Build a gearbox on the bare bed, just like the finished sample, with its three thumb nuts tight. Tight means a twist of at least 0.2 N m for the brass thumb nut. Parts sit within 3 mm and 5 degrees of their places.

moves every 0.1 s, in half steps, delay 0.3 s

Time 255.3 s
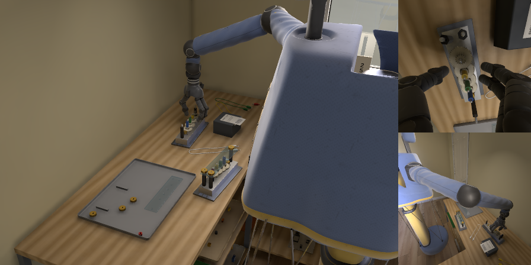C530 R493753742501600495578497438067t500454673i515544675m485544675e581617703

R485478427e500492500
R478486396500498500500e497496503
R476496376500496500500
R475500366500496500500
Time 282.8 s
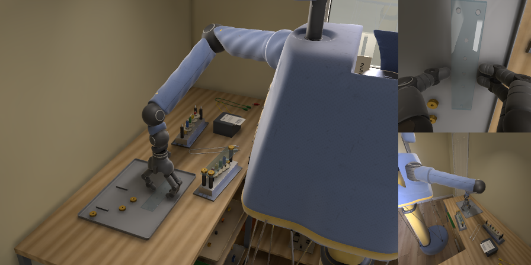C530 R462775610500600500591500458056t500460664i515539666m485538666e517632683

Rt500500502i500500501m500501500
Rt500501505i500498501m500498501
hold
Rt500503502i500497499m500497499
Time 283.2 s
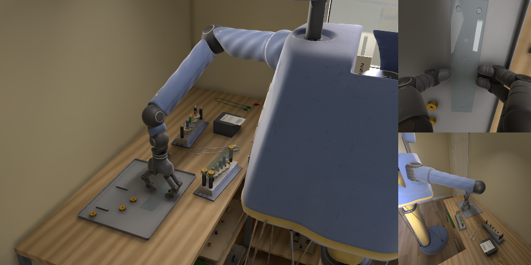C530 R462777610500600500591500458048t500464658i515535660m485534660e517633682

Rt500503500
hold
hold
hold
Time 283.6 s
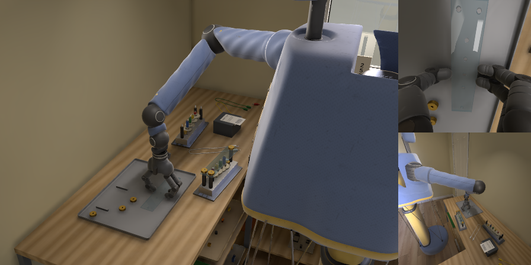C530 R461777610500600500591500458049t500463661i515535661m485535661e517633682

R505502496
R505498496
R503494497
R503490497t500504499i500497500
R503484497
R503474497t500503498m500498500
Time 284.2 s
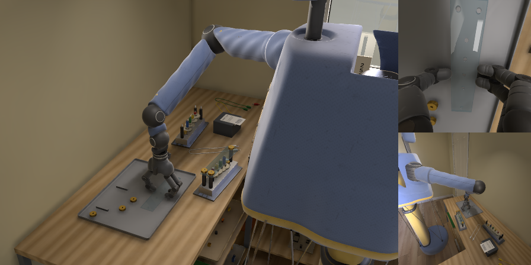C530 R462776610500600500591500458048t500463660i515534660m485534660e517633683

R501448498t500504498i500497499m500497500
R499420498e510452514
R499398498t500505498i500496499m500496499e513440515
R502392501t500505497e517438516
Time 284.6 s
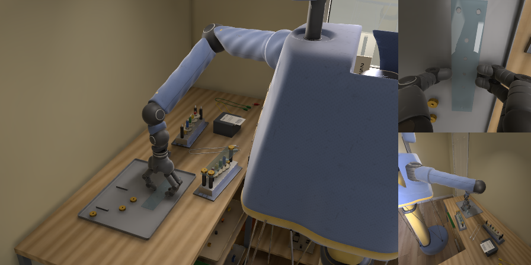C530 R462773610501600500591499458046t500464660i515533661m485534660e518630684

R506404521e531444520
R510422547t500507497i500494498m500494498e553452530
R519444584e583462542
R528462615e603468547
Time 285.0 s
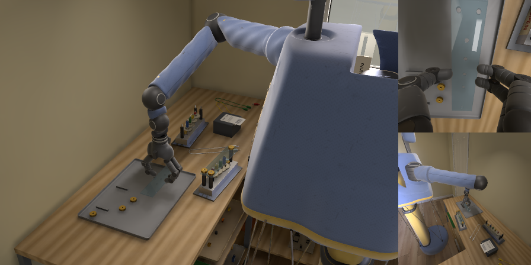C530 R462752611500600500591500458046t500464660i515534661m485534661e523617687

R531478633t500508497i500493498m500493498e611478544
R532490635500498500500e609492537
R532494635t500509496i500492497e605492529
R532496635502498499500
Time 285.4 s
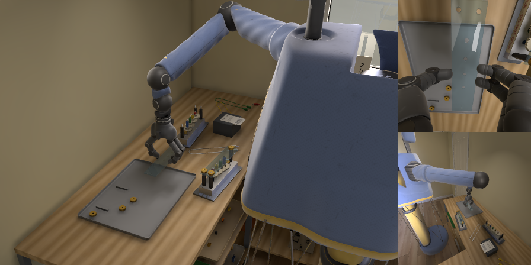C530 R466743627500600500591500458046t500464659i515533661m485533661e537611694

R532496637502498499500t500510496m500492497
R530496637502496499500
R532498637t500511495i500491497m500491497e570498511
R532498637502498501500e563496508
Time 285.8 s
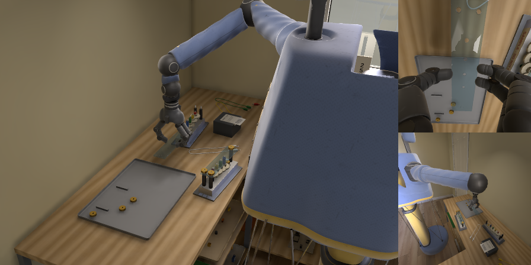C530 R473742659501600499591499460046t500464659i515533661m485533661e563609701

R532496637502498501500t500512495i500490497m500490497e556498506
R532496637e542502502
R532496635502498499500t500513494i500489496m500489496e530500504
R532496635
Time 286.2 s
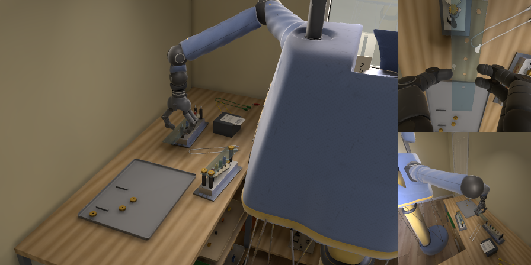C530 R479742685501600499592499461046t500464659i515533661m485533661e574608703

R527500626504498501500
R527506611
R520510582
R512512549502500499500
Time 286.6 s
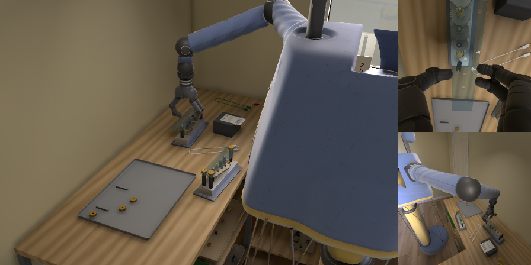C530 R486742715501600498593499463046t500464659i515533661m485533661e582608703

R506508519
hold
hold
hold
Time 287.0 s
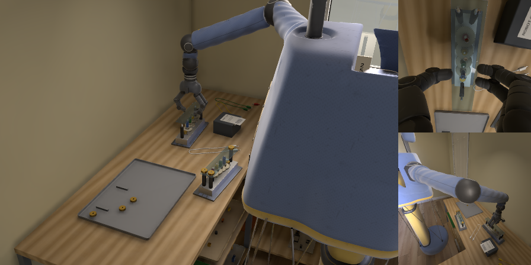C530 R490745733501600499593499463046t500464659i515533661m485533661e583610703

R501496498
hold
hold
hold
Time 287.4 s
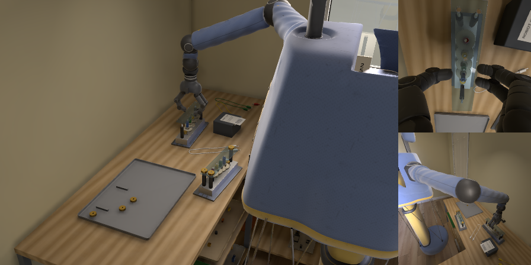C530 R490745734501600500593499463046t500464659i515533661m485533661e583610703

R501500498
R499506498
R499508498499500498500
R499508498
R499508496e482502497
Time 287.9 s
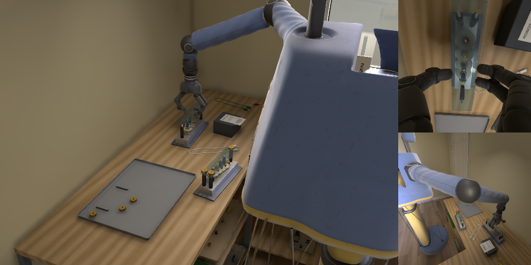C530 R490746734501600500593499463046t500464659i515533661m485533661e582610703

R501508496
R501506496
R503506497
R501506498
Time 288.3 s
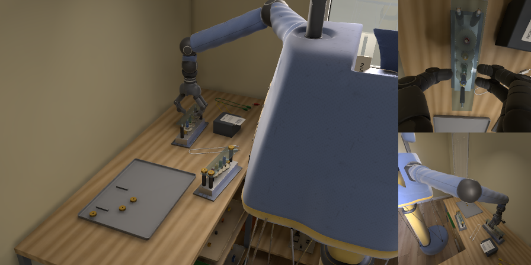C530 R490749734501600499593498463046t500464659i515533661m485533661e580610703

R501508498
R501508496
hold
R501498498
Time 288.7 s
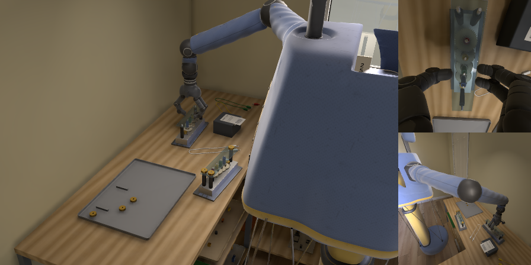C530 R490751734502600499593498463046t500464659i515533661m485533661e579611703

R501496498
hold
hold
hold
hold
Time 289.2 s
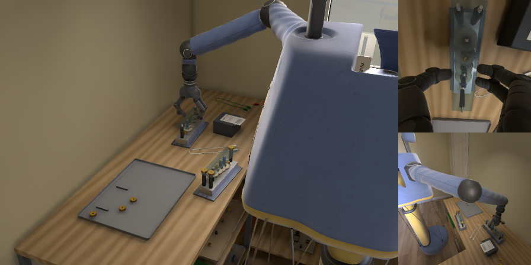C530 R490752734502600499593498463046t500464659i515533661m485533661e579612703

hold
Rt500507497i500494498m500495498
Rt500500499i500499500m500499500
Rt500499502i500502503m500502500
Rt500497505i500503505m500503502
Rt500497506m500504503
Rt500498503i500502504
hold
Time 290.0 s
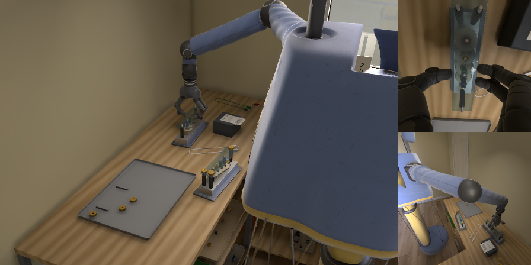C530 R490752734502600499593498463048t500464660i515534662m485534661e579612703

Ri500501502
Rt500499500
Rt500500499i500499500
Ri500499499
Rt500501500
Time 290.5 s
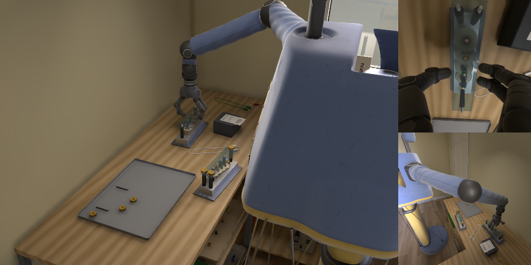C530 R490752734501600499593498463054t500461665i515538668m485537664e579612703

R501488498t500500501
R501474498
R501464498i500500499m500502502
R501464498m500502503
R501474498i500501499m500501502
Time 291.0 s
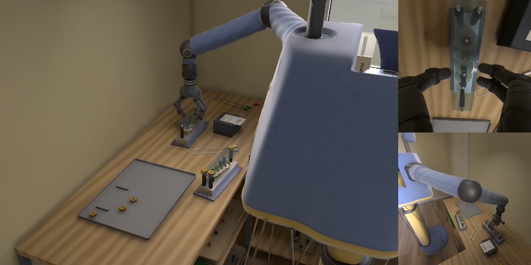C530 R490750734501600499593498463054t500461665i515537667m485537664e580611703

R499484498t500499500
Ri500501500
hold
Ri500501500
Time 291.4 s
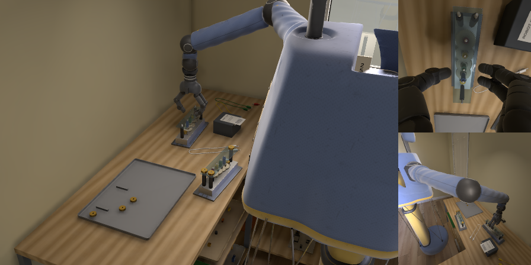C530 R490745734501600499593499463055t500461665i515537666m485539666e581609703

hold
hold
R494486481t500509494i500492494m500491494
R486480460t500512494i500488494m500487494
R475482430i500489495
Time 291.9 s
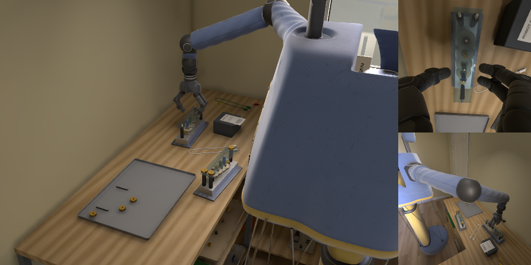C530 R490745734501600499593498463056t500460665i515538666m485539666e581609703

R465492402t500505498i500493499m500493499e475500499
R455498382t500502499m500496499e460498497
R448502374t500502500i500498500e449502498
R448508367500498500500t500502500i500500499m500500499e443506496
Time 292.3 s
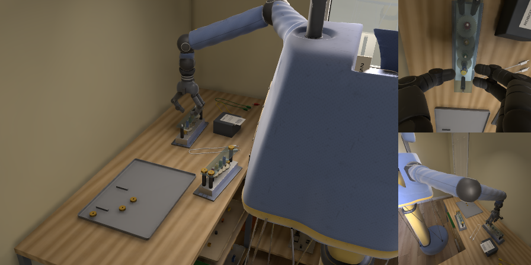C530 R485743721501600500593499463033t500472659i515527660m485527660e580609703

R450510367i500499500m500499500e438510495
R449506369e433512493
R449506369e428512490
R449506369e423512487
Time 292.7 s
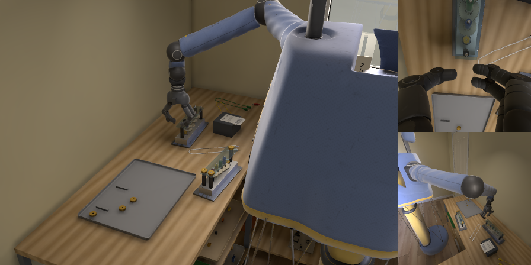C530 R474744695501600501593499464029t500473659i515525660m485525660e569609702

R451506369499498502500e420512482
R449504369e418512478
R451506369e406514472
R451510369e402520466
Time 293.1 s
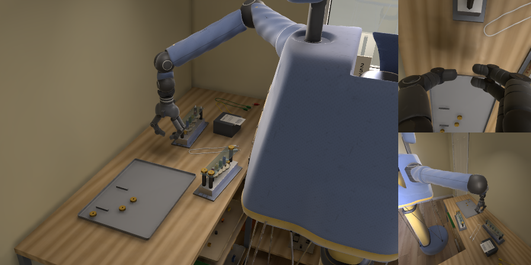C530 R463746667501600501593499464028t500474659i515524660m485524660e553611699

R449506369e403518462
R449504369
R451508369498498501500
R451514369
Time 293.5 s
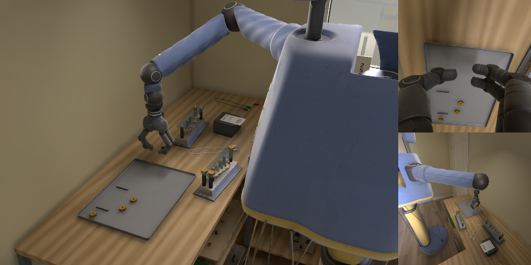C530 R451748640501600501594500465028t500474659i515524660m485524660e532613692

R450516373e400524438
R453528378501500502500
R457542392
R470560421
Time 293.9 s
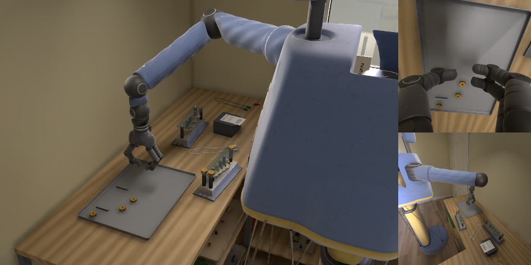C530 R442751617501600500594499466028t500474659i515524660m485524660e516617684

R484566455
R495558483
R501542496
R501524498
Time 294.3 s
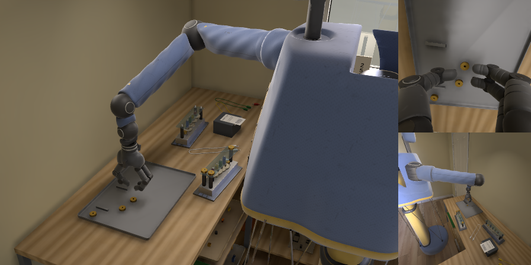C530 R434762597501600501594500465028t500474659i515524660m485524660e498625670

R501508498
Re500498500
R502498499
hold
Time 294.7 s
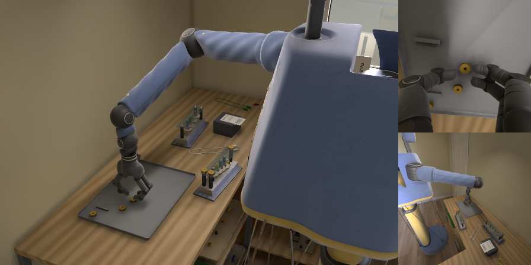C530 R433770596500600500594500466028t500474658i515524660m485524660e496632667

hold
hold
R501498498
R501500498
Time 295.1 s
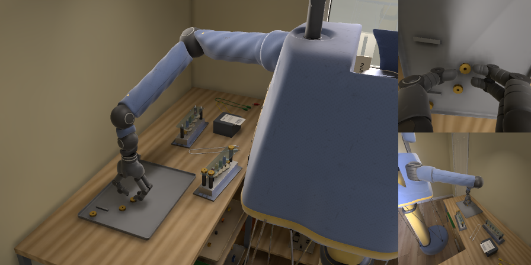C530 R433770596500600500594500466028t500474658i515524660m485524660e495631667

R501508498
R501518498
R501520498
R501518498
R501516498
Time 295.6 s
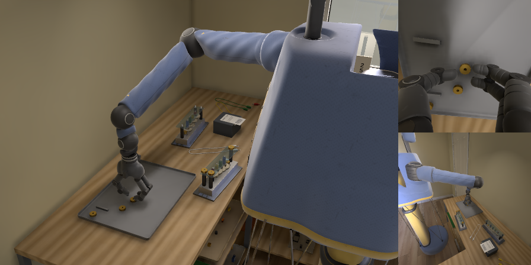C530 R433771596500600500594500466028t500474658i515524660m485524660e495633667

R501514498
R499506498
R501502498
hold
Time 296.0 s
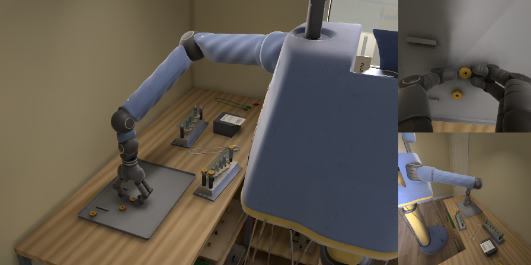C530 R434776596500600500594500466028t500474658i515524660m485524660e495636666

R501498498
hold
hold
Rt500504500i500496500m500496500
